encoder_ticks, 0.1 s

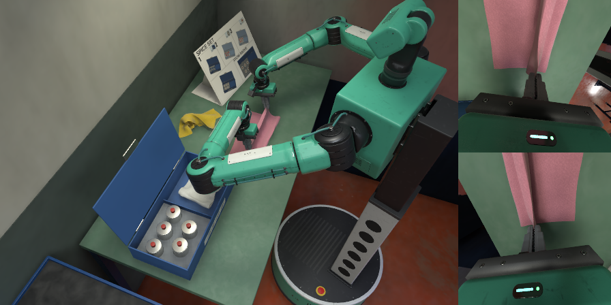R joints 76 24 -98 88 -92 86 -45, 548 -89 935, -24 -9 -97, 91 33 -25, 2. L joints 66 43 -89 110 -98 83 -4, 456 157 933, -24 -8 -97, -91 -33 25, 2. Torso joints 762. Base. Camera -140 946 2135, 42 -46 -78, -75 -66 -1
2917,2318,932,3051,1001,3029,1540,2,2798,2535,1036,3299,939,2987,2007,2,762,0,0,2048

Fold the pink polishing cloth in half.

2906,2277,930,2961,1028,3054,1491,0,2787,2524,1043,3233,980,2987,1946,0,762,0,0,2048
